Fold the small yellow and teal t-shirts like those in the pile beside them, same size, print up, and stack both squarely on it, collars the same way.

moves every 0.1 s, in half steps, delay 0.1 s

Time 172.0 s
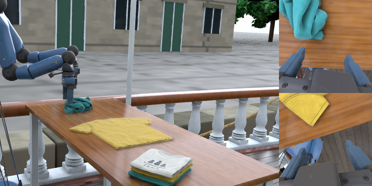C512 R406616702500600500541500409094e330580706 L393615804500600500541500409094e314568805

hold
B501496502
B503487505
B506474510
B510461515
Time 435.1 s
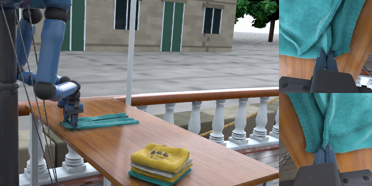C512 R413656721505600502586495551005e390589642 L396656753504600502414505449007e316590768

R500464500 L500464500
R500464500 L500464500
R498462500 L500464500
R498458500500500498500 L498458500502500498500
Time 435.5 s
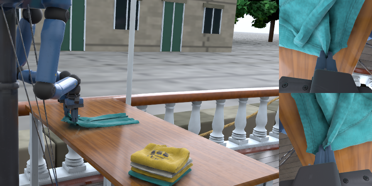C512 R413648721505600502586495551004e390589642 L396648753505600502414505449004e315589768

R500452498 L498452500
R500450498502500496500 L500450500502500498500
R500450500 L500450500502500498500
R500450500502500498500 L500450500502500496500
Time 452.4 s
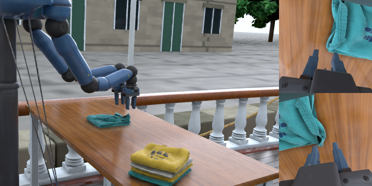C512 R490637764504600503586495551033e434591707 L472638793504600502414505449033e394590775

R461500481502500494500 L464502471502500494500
R461500481502500494493 L466502471502500494493
R463500481502500494500 L466502471502500496500
R465502481502500494497 L468504473502500496496
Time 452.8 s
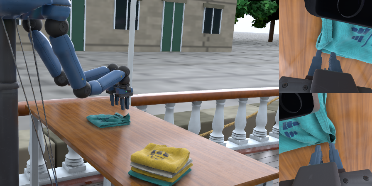C512 R482637759509599506586490550020e425598700 L465638787509599505415510449020e384596770

R471514486502500496500 L474516480504500496500
R481526490502500496496 L481526486502500496497
R487532493502500496500 L485530491502500496500
R489532493502500496500 L487532493502500496500
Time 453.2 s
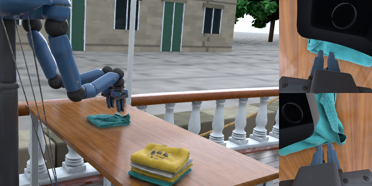C512 R476641757512599508585486550013e419601694 L459642783512599507415514449013e376600768

R492532495 L492532495
R498532498 L498532498
R500532500 L500532500
R500532500 L500532500
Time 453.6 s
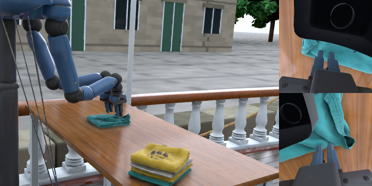C512 R475648756514599508585484550013e416603691 L458649782513599508415515449013e372602767

R500532500 L500532500
R500530500 L500530500
R500518500 L500516500
hold
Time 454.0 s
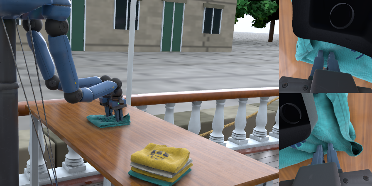C512 R475655756513599508585484550013e415603691 L458656782513599508415515449013e371602767

L498500500
hold
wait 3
L500500500
R500500500 L500502500
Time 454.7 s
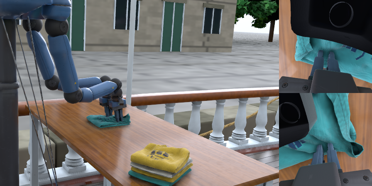C512 R475655756514599508585484550013e415603691 L458656782513599508415515449013e371602767

R500502500
L500502500
hold
L500502500
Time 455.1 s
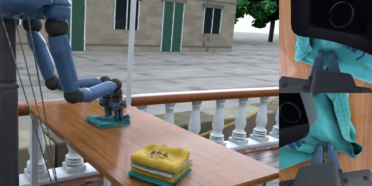C512 R475656756514599508585484550013e415603691 L458657782513599508415515449013e371602767

R500502500
L500502500
hold
hold
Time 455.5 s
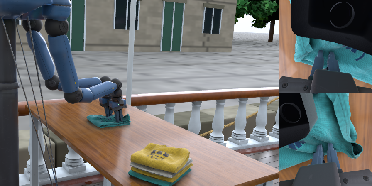C512 R475656756514599508585484550013e415603691 L458657782513599508415515449013e371602767

R500502500 L502502500
hold
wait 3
R500500500500500500508 L500502500500500498508
R500502500500498500516 L500502500500500498516
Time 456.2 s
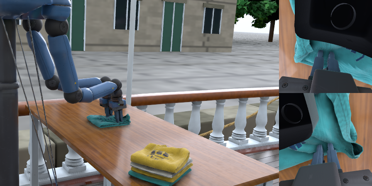C512 R475656756514599508585484550013e415603691 L458657782513599508415515449013e371602767

R504502502 L502500502
R508500505500500500524 L506500504500500500516
R508498505 L508500505
R508498505500500500508 L508500505500500500508
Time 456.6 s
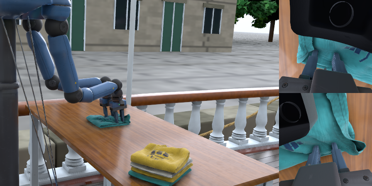C512 R476656756513599508585484551036e416603691 L459658782514599508415516449037e371602767

R508498505 L508500505500500502500
R508498505498500502508 L506500504498502506508
R508500505498500504500 L508500505498502506500
R508500505498500504508 L508502505498500504508
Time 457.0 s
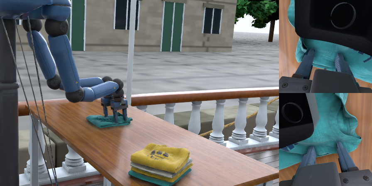C512 R478656757513599508585485551052e417602693 L460657783512599507415514450053e374601767

R508500505498500504500 L508500505498498504500
R508500505498500504508 L508500505498500504508
R508500505498500504500 L510500505498500502500
R508500505498500504508 L508502505498500502508
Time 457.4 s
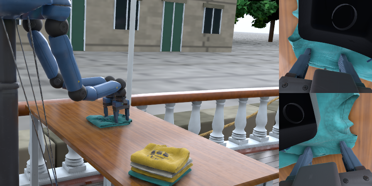C512 R479656758510599506585488551068e420601696 L462657784509599505414510449068e378599768

R508500505 L508500505
R508498505500500502508 L508500505500500502508
R508500505 L508500505
R508500505498500502508 L508500505500500502508
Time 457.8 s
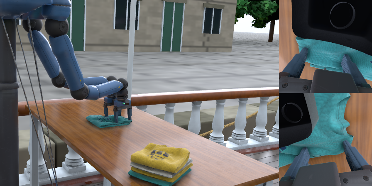C512 R481656760508600505585491551084e423599698 L464657785507600504414508449084e381598769

R508498505 L508500505
R508500505 L508500505498500500500
R508500505500500502500 L508500505
R506500504 L508500505500500500500
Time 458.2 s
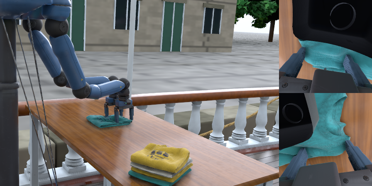C512 R483656761507600504585492551092e425598700 L466657786506600503414507449092e383597770

R504500502
L502500500500500502500
R502496502496500506500 L502496500498500506500
R504492502491500513500 L504492502493500511500
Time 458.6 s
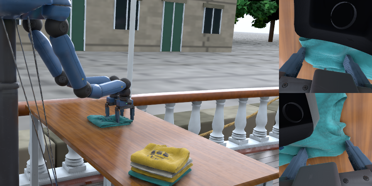C512 R484656761506600504585493551092e426597701 L467657787505600503414506449092e385596771

R506492502491500515500 L504492502491500513500
R504490502493500513500 L504490502493500513500
R504476502 L506476504498500506500
R508462505502500496500 L506460504502500496500
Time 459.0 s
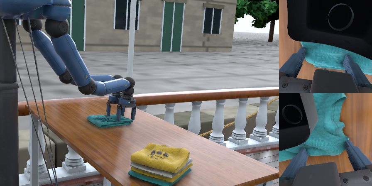C512 R485654762495600498586505552092e432593706 L467656787496600497414495449092e392591773

R506456502505500492500 L504456502505500492500
R504458502505500492500 L506458502505500492500
R504474502 L504474502
L502492502500500498500
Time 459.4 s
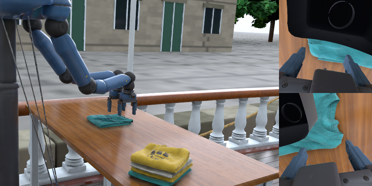C512 R486646762499600500586501552092e431593705 L469647788500600500414500449092e391592772

hold
hold
R491502493500500500488 L490504497500500500488
R483506487500502498477 L482508497500500500476
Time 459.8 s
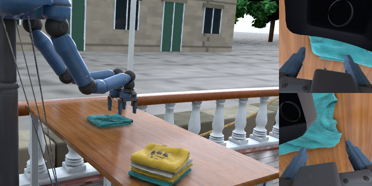C512 R487645763500600500586500552092e431593705 L469646789501600500414501449092e390592773

R481508484 L478510496500500502500
R481510484500500500465 L478508498500500502464
R481510486 L478508498
R483512487 L480510498
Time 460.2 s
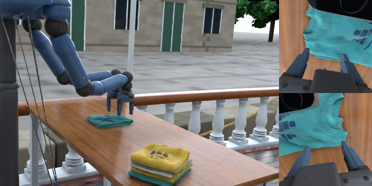C512 R483647760500600500586500551066e428596702 L465648788500600500414500449067e387594772

R487516489 L486516499
R491524491 L490524497
R494526496 L494526498
R498524498 L498526500
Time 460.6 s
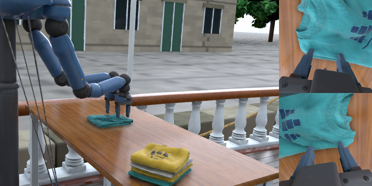C512 R480650757500600500586500551057e425598699 L462652788500600500414500449056e384596771

R500524500 L500524500
R500524500 L500522500
L500512500
hold
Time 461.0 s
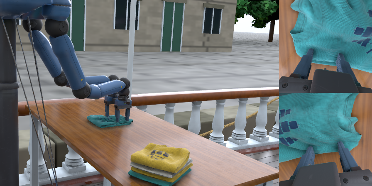C512 R480656757500600500586500551057e425598699 L461657788500600500414500449056e383597771

R500500500
hold
hold
L500502500
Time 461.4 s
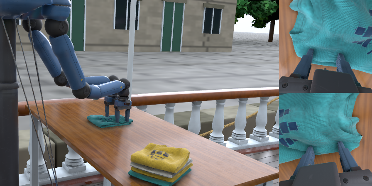C512 R480656757500600500586500551057e425598699 L461657788500600500414500449056e383596771

R500502500 L500504500
R500504500 L498506500
R500506500 L498506498
L500506498
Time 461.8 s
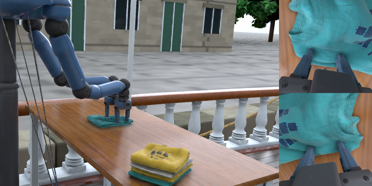C512 R480657757500600500586500551057e425598699 L461658788500600500414500449056e383597771

R500504500 L500506500
R500504500 L498506500
R500504500 L498506500
R500504500 L500508500
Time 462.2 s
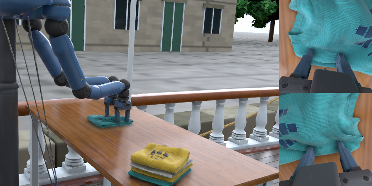C512 R480658757500600500586500551057e425598699 L461659788500600500414500449056e383596771

R500506500
R500506500
R500506500
R500506500498500500495 L498508500500500500496
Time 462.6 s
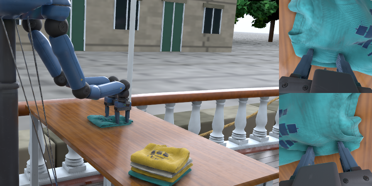C512 R479658757500600500586500551057e425598699 L461659788500600500414500449056e383596771

R498506498 L496510498
R498506498500500500490 L496508498500500502490
R496508498 L496508498
R496508496500500502490 L494510498500500500497
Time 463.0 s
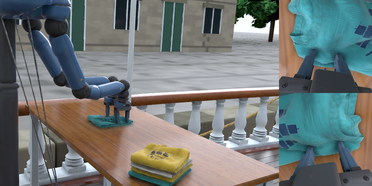C512 R479659757501600500586499551050e424598699 L461659787500600500414500449047e383597771

R496506498500500500496
R496508498498500500492 L494510498500500502495
R496508498 L494510498
R498508498500500500495 L494510498500500502495
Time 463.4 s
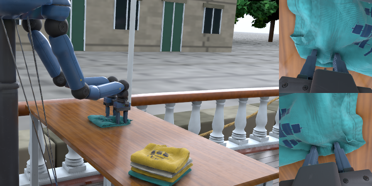C512 R478659756500600500586500551039e424599698 L460659787500600501414501449040e382597771

R496508498 L492510497
R496508498500500500495 L492510497498500502495
R496508496
R496508496498500500495 L494510498500500502495
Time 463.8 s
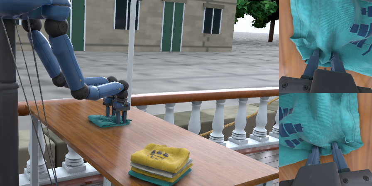C512 R478659756501600500586499551031e423599698 L460659786500600500414500449031e381598771

R496508498 L492510497
R496508498500500502495 L492508497500500502495
R494508496 L492510497
R494508496498500500490 L494510498500500502490
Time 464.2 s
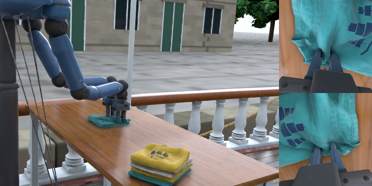C512 R477659756500600501586500551023e423599697 L459659786500600500414500449022e381598770

R494508496498500500490 L492510497500500502490
R494510496500500502492 L492510497500500502493
R496510498500500502492 L494510498500500502493
R498510498498500500495
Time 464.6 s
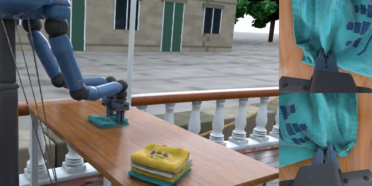C512 R476659755500600501586499550009e422600696 L458659786500600501414501449007e380598770

R498508498498498500495
hold
hold
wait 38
R498510498498500502508 L496510500498500502508
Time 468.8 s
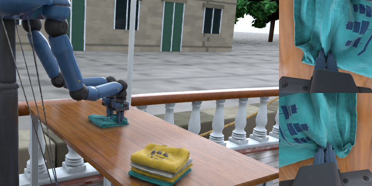C512 R476658755501600501586499551007e422600696 L458659785500600501414501449007e380598770

R498508498
L496508500
R500506500
R500506500
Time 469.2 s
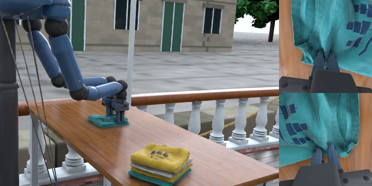C512 R476659755500600500586500551015e422600696 L458659785500600500414500449015e380598770

hold
R500506500500500500507 L498508500500500502507
R502506502 L502508502
R506506504500500500507 L506508504500500500508
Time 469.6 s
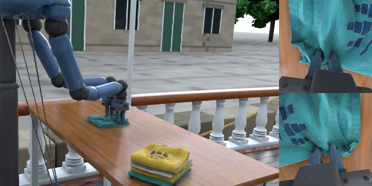C512 R476659755500600500586500551022e422600696 L458659785500600500414500449021e380598770

R508506505 L506508504
R510506505498500500507 L506506504500498502507
R510506505 L507506507
R508506505500500500508 L507508507500500500508
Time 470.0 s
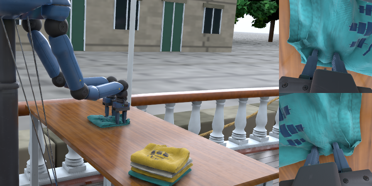C512 R477659756500600500586500551035e423599697 L459659786500600500414500449036e381598770

R510506505 L507508507
R508506505500500500507 L508506505500500500507
R510504505 L507506507
R510506505500500500508 L507508507500500502508
